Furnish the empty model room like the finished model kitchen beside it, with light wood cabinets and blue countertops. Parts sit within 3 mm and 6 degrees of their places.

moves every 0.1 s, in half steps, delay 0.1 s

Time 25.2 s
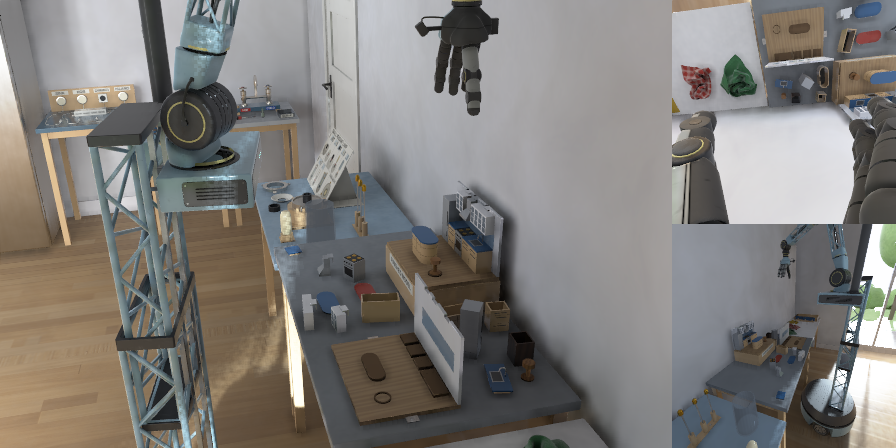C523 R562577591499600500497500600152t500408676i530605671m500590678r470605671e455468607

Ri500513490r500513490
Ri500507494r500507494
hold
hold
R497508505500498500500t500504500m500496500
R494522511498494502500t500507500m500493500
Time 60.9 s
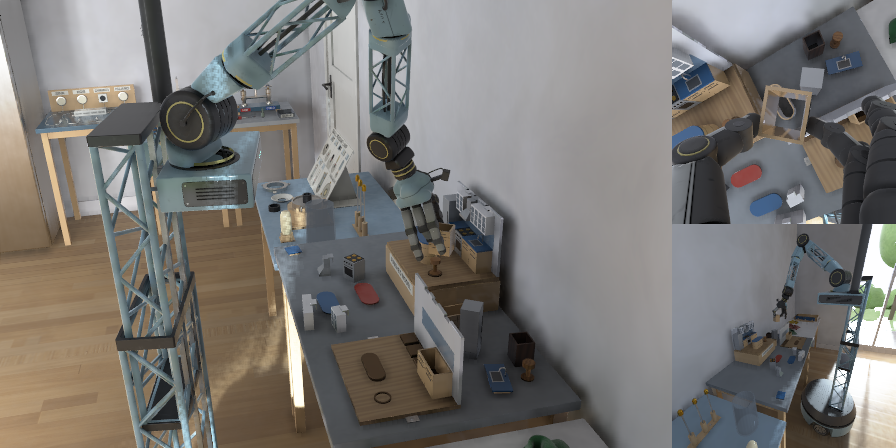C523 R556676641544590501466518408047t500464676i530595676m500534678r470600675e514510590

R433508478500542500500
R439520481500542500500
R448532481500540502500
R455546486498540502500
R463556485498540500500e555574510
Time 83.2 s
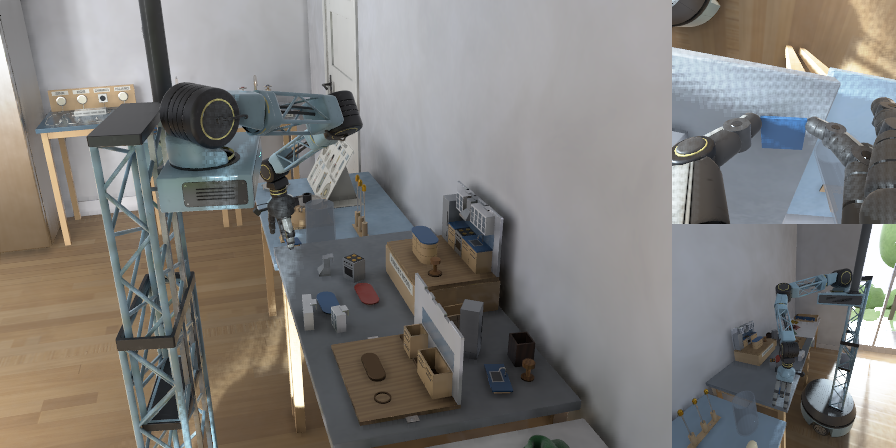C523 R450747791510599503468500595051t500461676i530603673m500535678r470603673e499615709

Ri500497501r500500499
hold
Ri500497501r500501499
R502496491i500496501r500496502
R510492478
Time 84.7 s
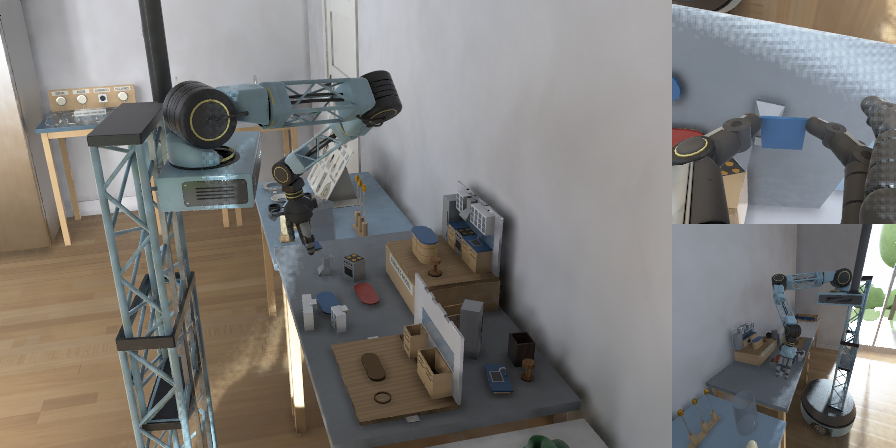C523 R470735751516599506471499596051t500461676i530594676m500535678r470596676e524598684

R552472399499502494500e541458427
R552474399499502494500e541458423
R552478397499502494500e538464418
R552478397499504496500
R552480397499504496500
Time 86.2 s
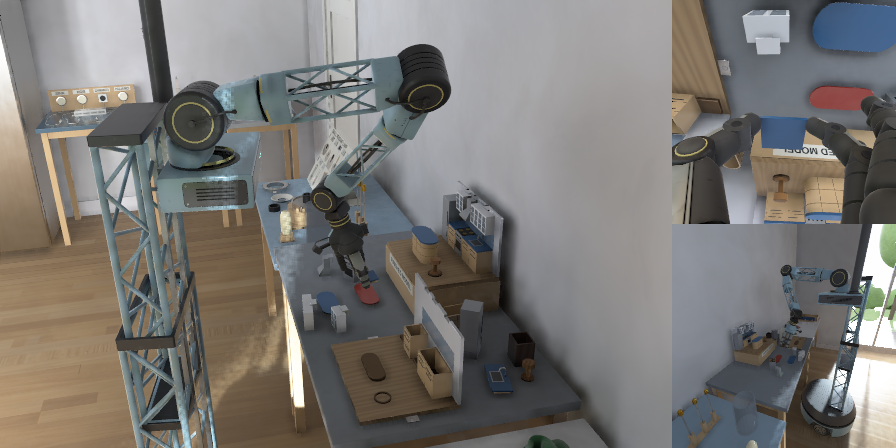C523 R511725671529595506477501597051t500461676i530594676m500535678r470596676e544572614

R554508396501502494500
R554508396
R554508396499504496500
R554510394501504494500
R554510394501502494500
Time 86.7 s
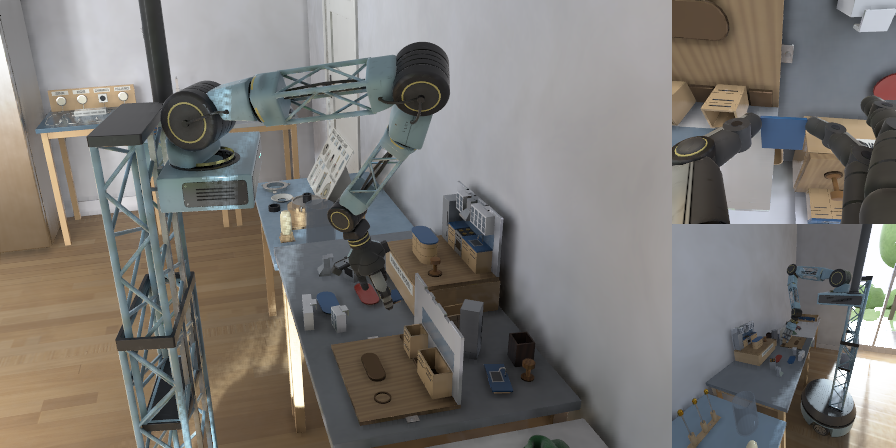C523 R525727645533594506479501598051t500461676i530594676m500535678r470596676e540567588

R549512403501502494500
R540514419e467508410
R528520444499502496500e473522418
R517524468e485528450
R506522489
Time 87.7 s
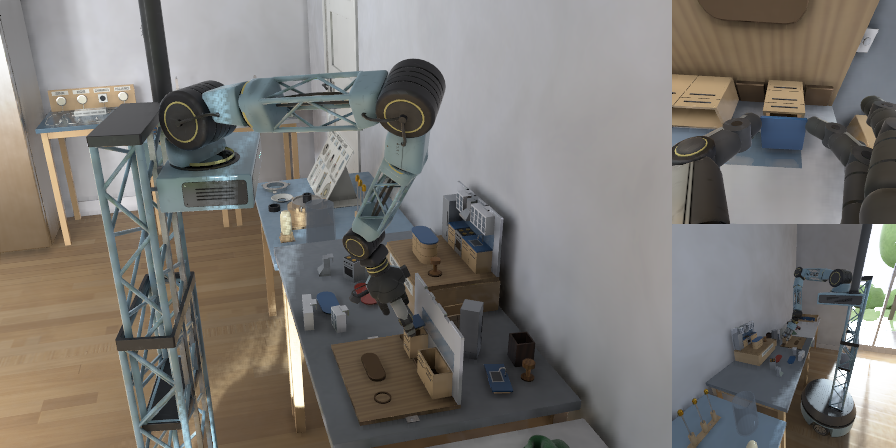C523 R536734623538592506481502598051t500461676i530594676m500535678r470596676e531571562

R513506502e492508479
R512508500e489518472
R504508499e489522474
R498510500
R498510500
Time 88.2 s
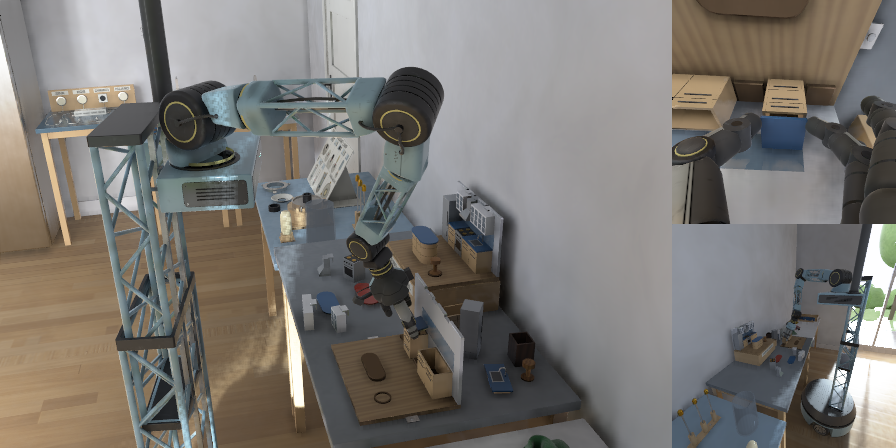C523 R538736624537593506481501598051t500461676i530594676m500535678r470596676e529574558

R500508500499500504500
R500506500498500511500
R502502502497500517500
R504502501496500521500
R504500501496500523500
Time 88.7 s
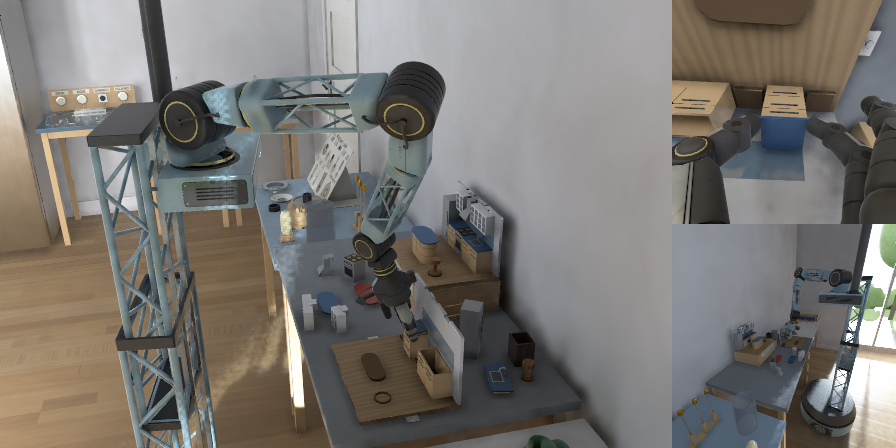C523 R538737624529596505481501598051t500461676i530594676m500535678r470596676e531572562

R507500503496500523500
R505502503497500519500
R507502503498500511500
hold
R502502500498500502500
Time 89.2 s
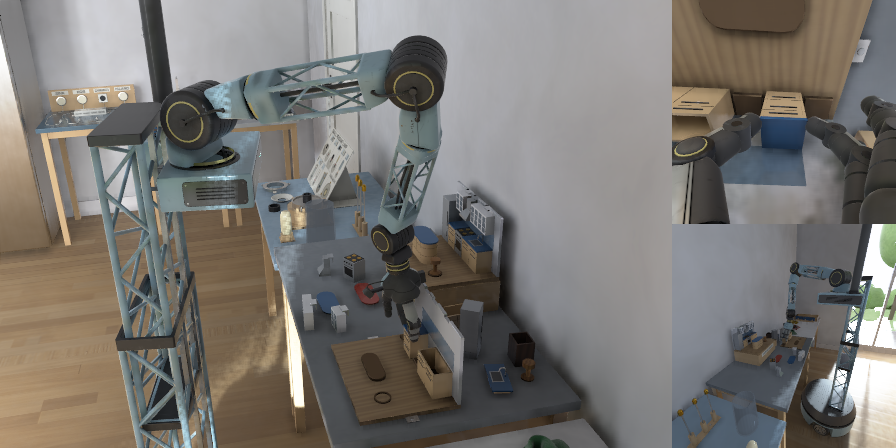C523 R539738624515599503481500598051t500462676i530594676m500536678r470596676e536562578

R500502500
hold
Rt500506499m500491499
R500500500t500502500m500497500
R500500500t500499500m500501500
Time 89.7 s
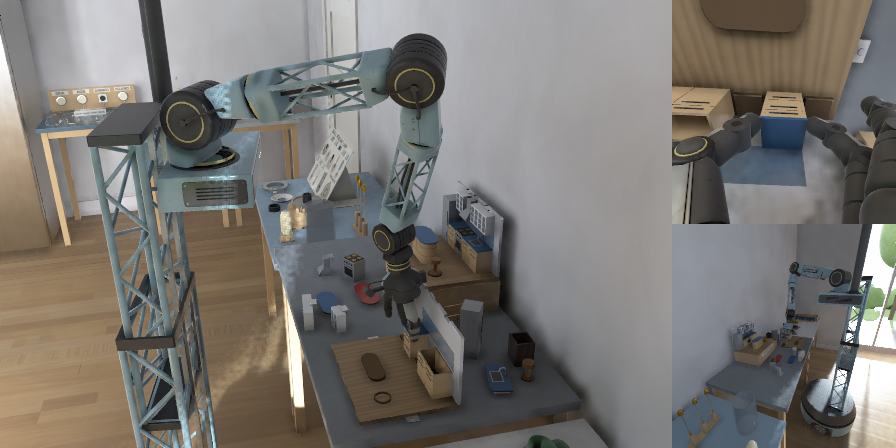C523 R539738624514599502481501598051t500462675i530594676m500536678r470596676e536562580

R500500500
R500498500t500499500m500501500
Rt500499500m500501500
R500498500t500497500i500502499m500503500r500502499
R500498500t500492500i500511495m500507500r500511494
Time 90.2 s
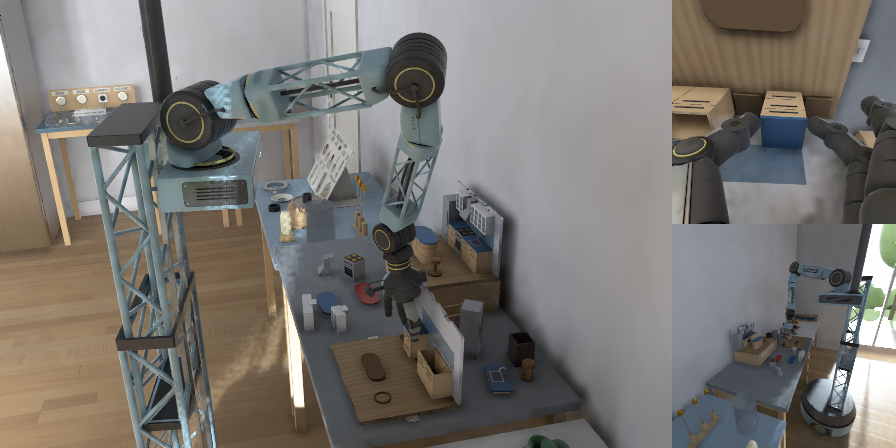C523 R539738624514599502481501598055t500460676i530594676m500538678r470596676e536561580

R500496500t500491500i500520489m500509500r500517490
Rt500493500i500517490m500507500r500516490
Ri500515490r500516489
Ri500511492r500513490
Ri500509493r500509492
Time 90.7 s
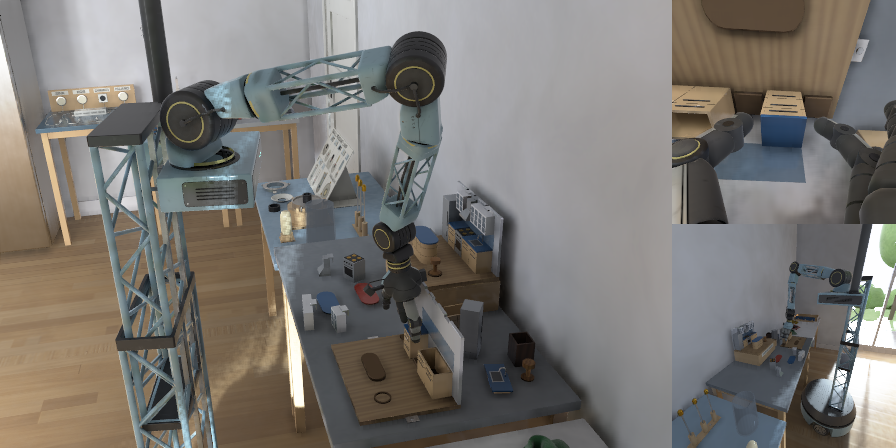C523 R539737624514599502481501598072t500451676i530616664m500547678r470618663e536561580

R500498498t500501500i500506495m500499500r500504496
R500484500i500504497r500505496
R500466500r500503497
R500442500i500501499r500505496
R500424500r500502498
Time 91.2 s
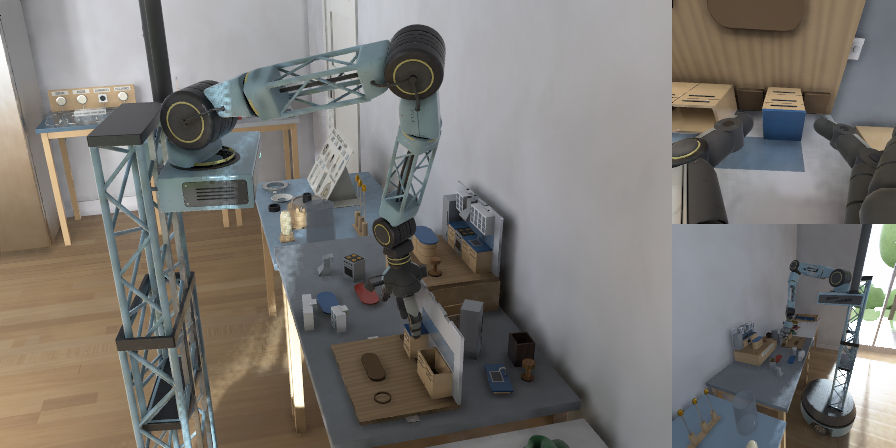C523 R539732624514599502481501598071t500452676i530625657m500546678r470623659e535557580

R506404501500502500500
R513392502500506500500i500504497e460384524
R531390500500514502500e455378543
R547400501500518502500i500503497e457384573
R552428505500520502500e469412585
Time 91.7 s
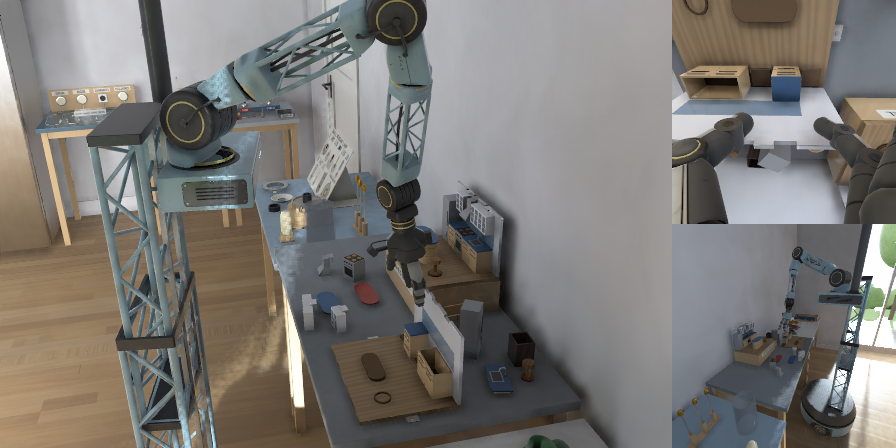C523 R543707623514599501487501599071t500452676i530625657m500546678r470625657e527531585

R546456506500518500500e482446581
R541474501500516500500e490464577
R538476497500514500500e490470587
R539478501500516500500e490474591
R540484505498516500500e495488560
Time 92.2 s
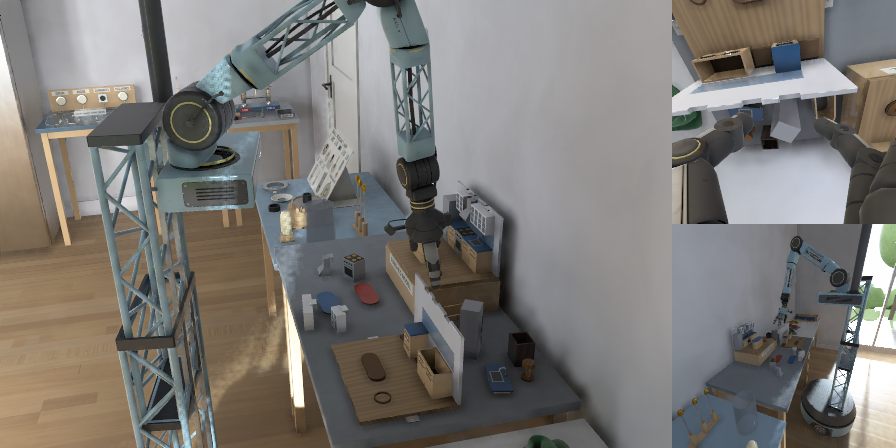C523 R554697624514599500502500600071t500452676i530625657m500546678r470625657e522516605

R539494503498514500500e504504509
R538500497500514500500
R538500495500514500500
R535502500500514500500
R547510503500520500500
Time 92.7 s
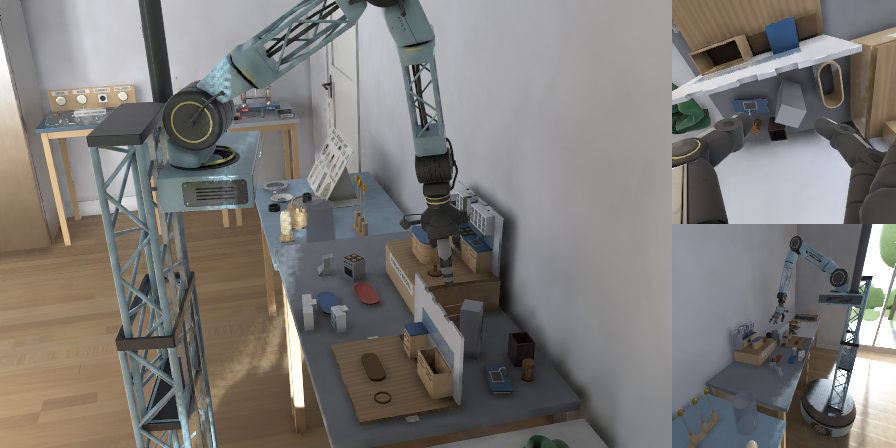C523 R564696624514599497515501599071t500452676i530625657m500546678r470625657e522517608

R571534501502528500500
R581554499502532500500
R569562499500526500500
R543556502500518498500
R519546503
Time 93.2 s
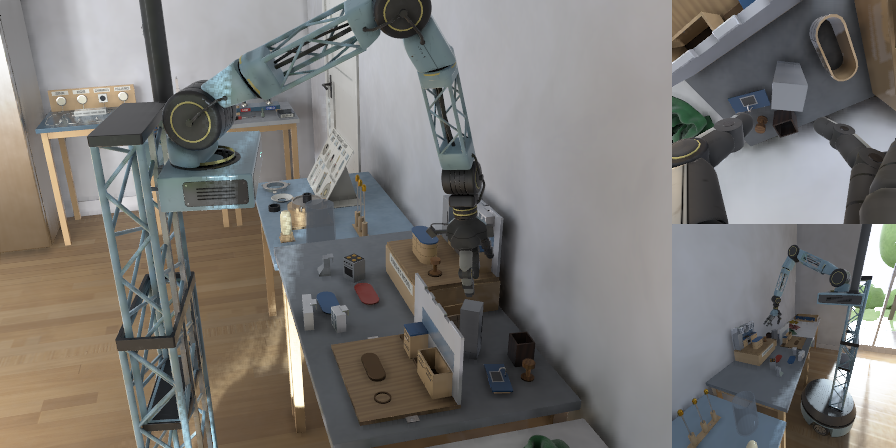C523 R580706624512599494537501593071t500452676i530625657m500546678r470625657e530530601

R506532501
hold
hold
R498498500
hold
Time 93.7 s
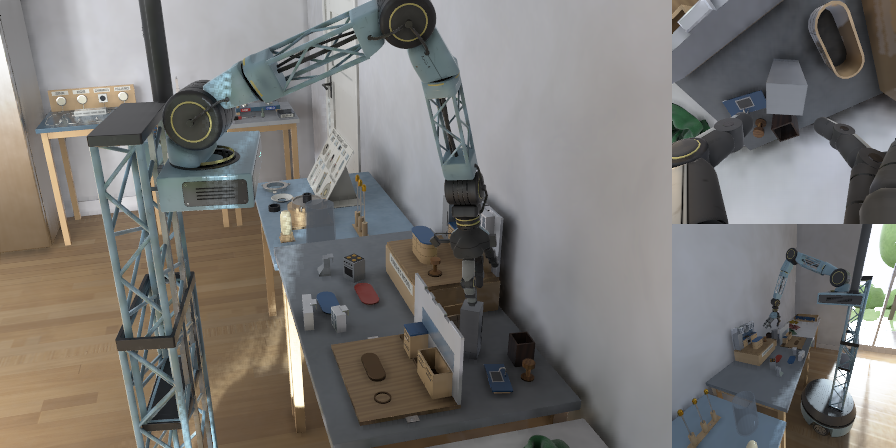C523 R582712624513599494539500592071t500452676i530625657m500546678r470625657e533537605

R498508500
R494524503
R491542506e515532514
R491552506502500502500e518540519
R494552501e517540525
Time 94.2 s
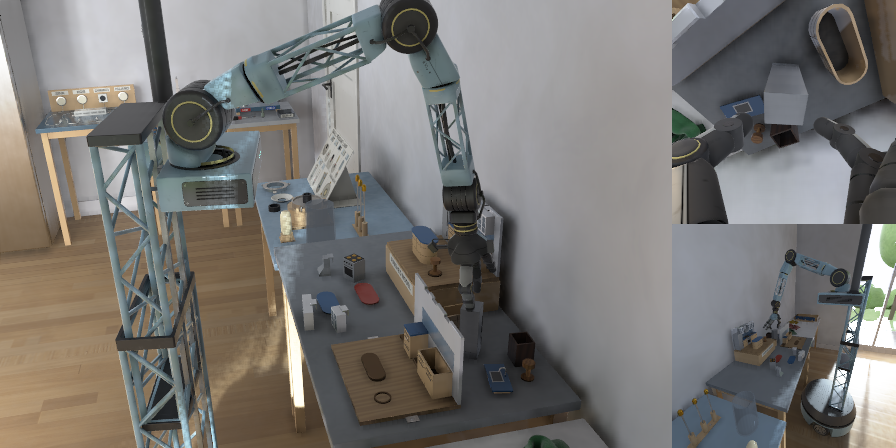C523 R580718625513599494539500592071t500452676i530625657m500546678r470625657e535540607

R498542500e513532526
R498528502e510524519
Re504510511
R500502500e501502506
Re500502500
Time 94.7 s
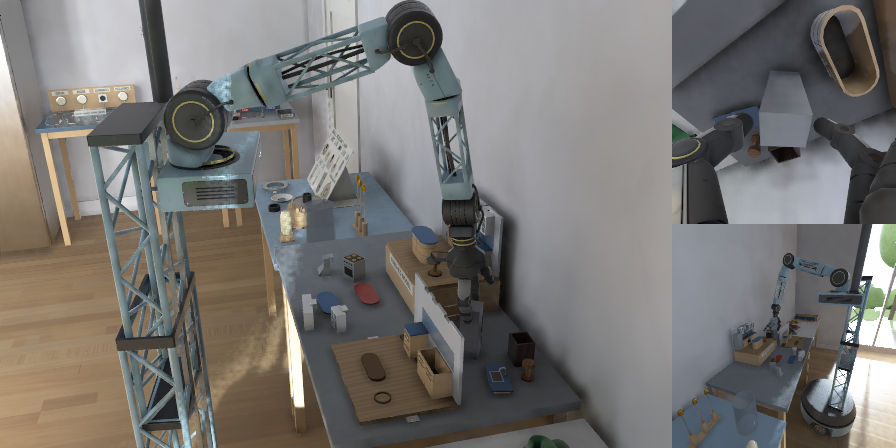C523 R580726625512599495539500592071t500452676i530625657m500546678r470625657e538547612

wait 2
Rt500503500m500497500
Rt500505500m500495500
Rm500495500
Rt500505500m500495500
Rt500505500m500495500
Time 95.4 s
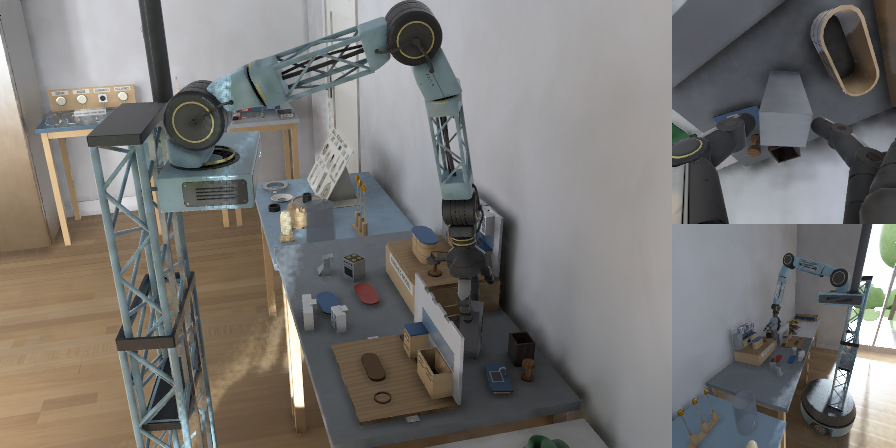C523 R580726625512599495539500592064t500455676i530625657m500542678r470625657e538547612

Rt500505500m500495500
Rt500505500m500495500
Rt500505500m500499500
Rt500505500
Rt500504499i500498502m500492498r500499501
Rt500508498i500493506m500483496r500493506
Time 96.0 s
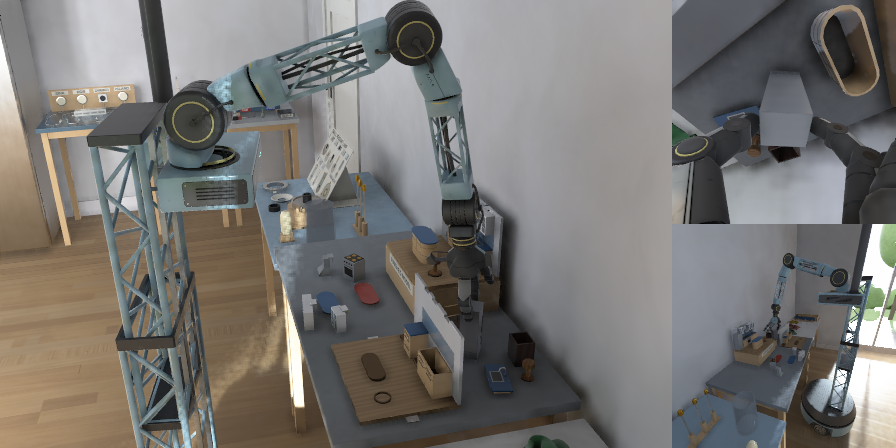C523 R580726625512599495539500592053t500462676i530625657m500538678r470625657e538547612

Rt500512497i500493506m500476494
Ri500492506r500492506
R500496498t500514497i500492506r500492506
R500490498i500492506r500492506e498492498
R500482500i500492505r500492505e495486495
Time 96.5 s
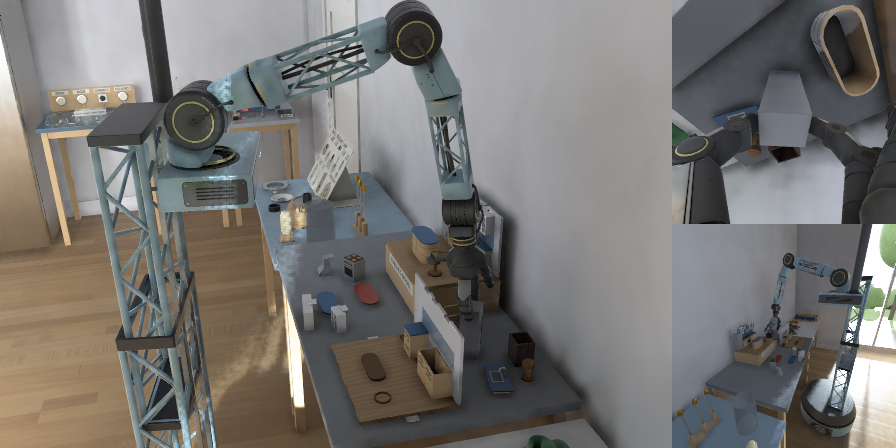C523 R580725625512599495539500592050t500462676i530613666m500536678r470613666e538546612

R500474500i500492505r500492505e492480489
R498462500i500492505r500492505e488472482
R500458500i500492505r500492505e486468480
R500464500i500492505r500492505e488474482
R500478500e493486485
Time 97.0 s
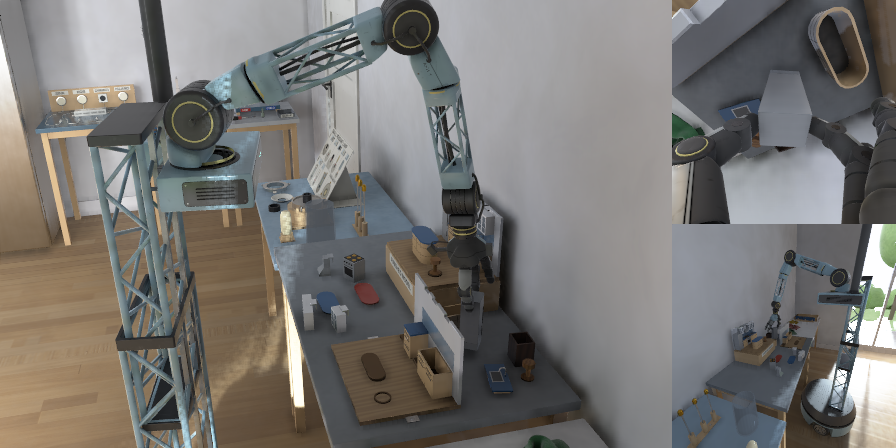C523 R580717625513599495539500592050t500462676i530601674m500536678r470601674e535540608

R500488500e496492491
Re499500496
Re500500498
Re500500500
Re500500500
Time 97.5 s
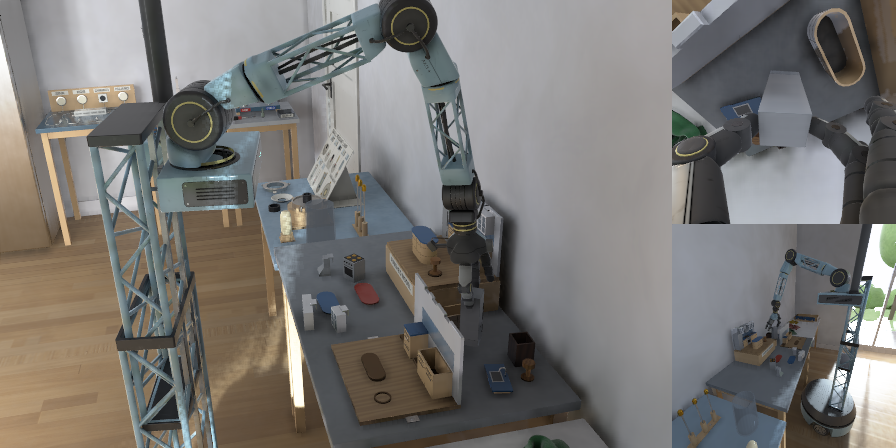C523 R580716625512599495539500592050t500462676i530598675m500536678r470598675e534539607

Re500500500
R500490500
R500476500
R498460511
R498450533
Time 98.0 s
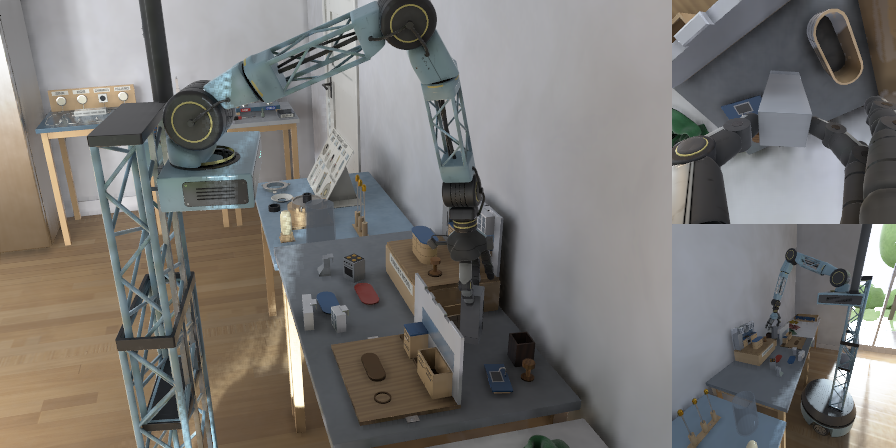C523 R580713625512599495539500592050t500462676i530598675m500536678r470598676e534537606

R497444560
R493446585498500500500
R481448597
R463452594e478460559
R440456582
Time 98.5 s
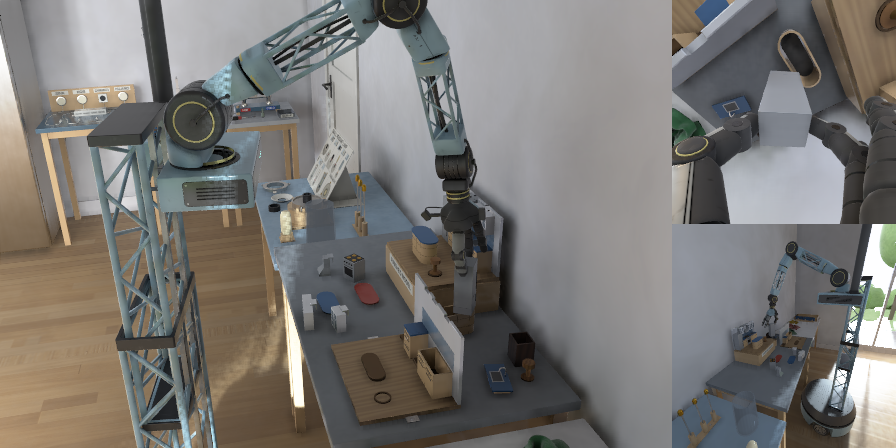C523 R577700644513599495539500592050t500462676i530598676m500536678r470598676e529528615

R421462568
R407466558
R400470551500498502500
R396478544e456458569
R393494538e466474557
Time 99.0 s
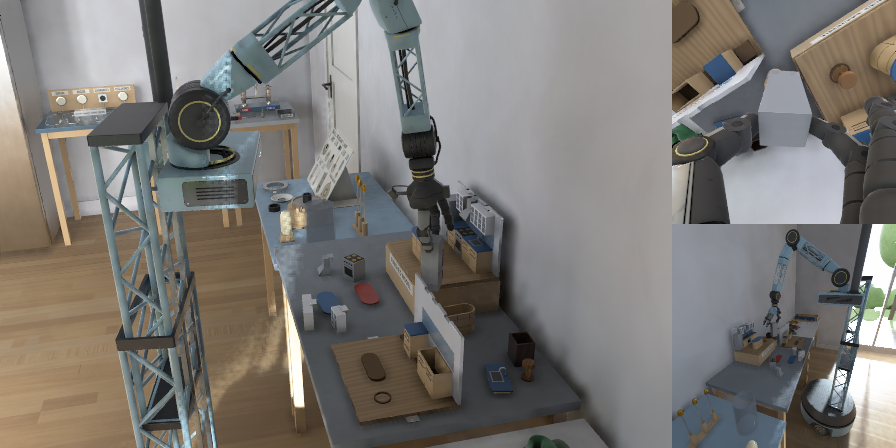C523 R556691660513599495538500592050t500462676i530598676m500536678r470598676e519514634

R403514534e484498548
R426540528e509526535
R445558520e530548521
R463578511e553574500
R481596506
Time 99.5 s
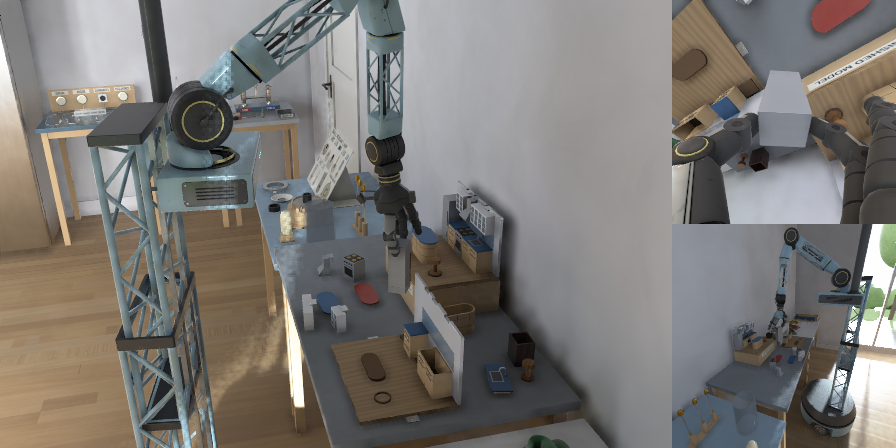C523 R536699667513599494538500592050t500462676i530598676m500536678r470598676e517516646

R492598501
R500586500
R500562500
R500544498
R500528500
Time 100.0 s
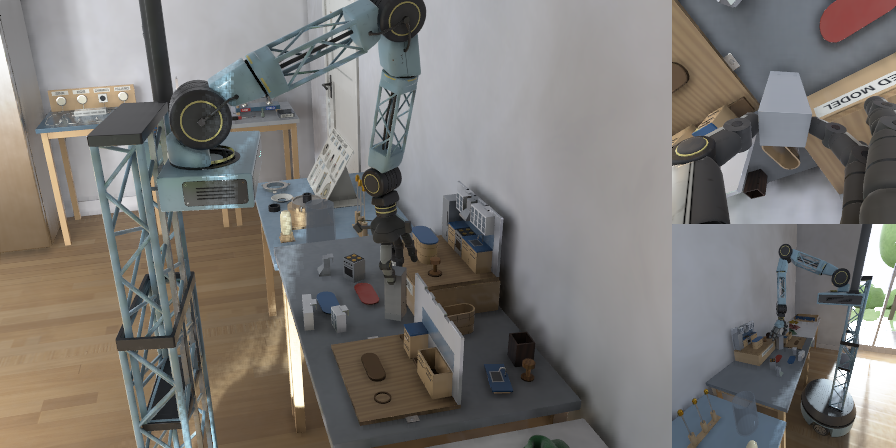C523 R534721668512599494538501592050t500462676i530598676m500536678r470598676e532538643

R500518500
R500512498
R500510498
R500508500
R500508500
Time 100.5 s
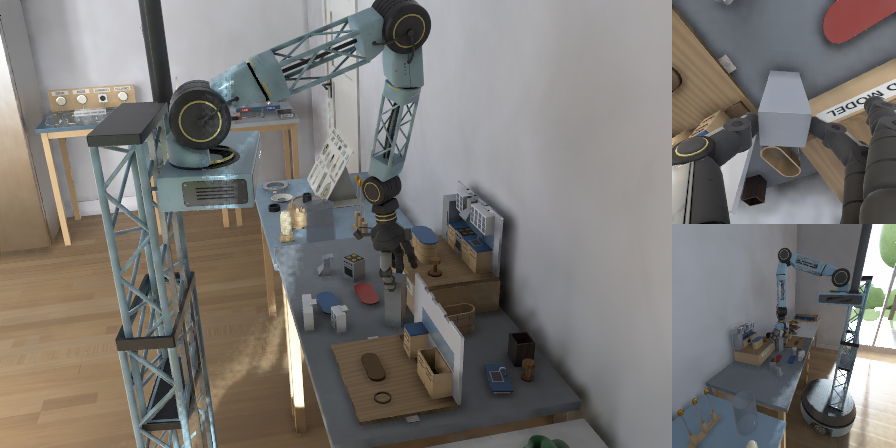C523 R534725668512599495538500592050t500462676i530598676m500536678r470598676e534545641

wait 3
R500504498t500509498m500486497
Rt500502500m500497500
R500502498t500499500m500501500
hold
R500500498t500499500
R500498500t500499500m500500499
R500496500t500496500m500503500
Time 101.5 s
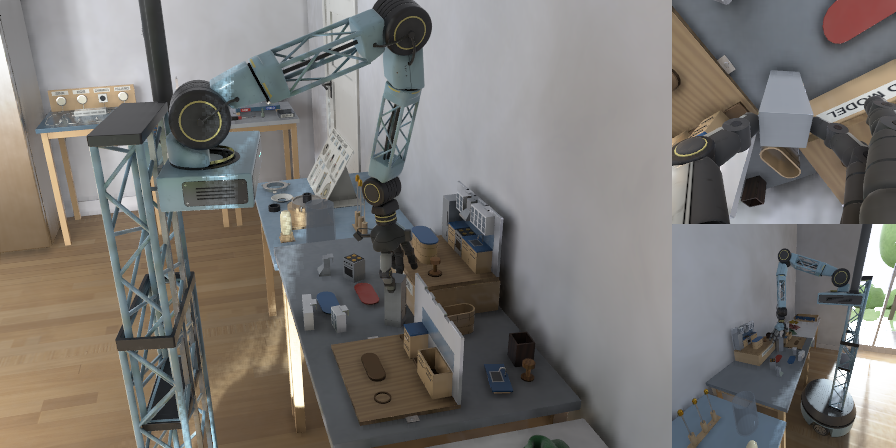C523 R534726668512599495538500592054t500461676i530598676m500538678r470598676e535546641

Rt500491500i500511494m500507500r500511494
Rt500489500i500518488m500509500r500518488
Rt500493500i500518488r500518488
Ri500515488m500503500r500515489
Ri500511492r500511491
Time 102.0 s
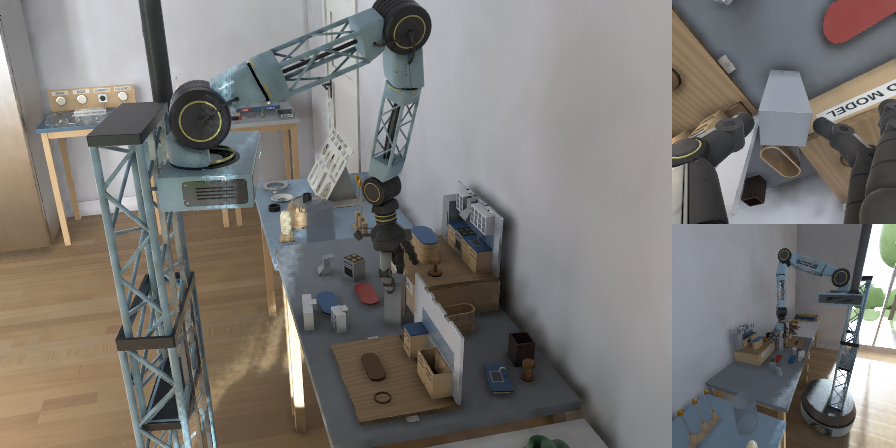C523 R534725668512599495538500592071t500452676i530613666m500546678r470613666e535545641

R500496500t500498500i500507494m500502500
R500484500t500495500m500505500r500503497e488480514
R500468498t500492500i500502498m500508500e482462513
R506448491t500489500m500510500r500503497e474442505
R516436477500498502500t500488500m500511500r500503497e467430500
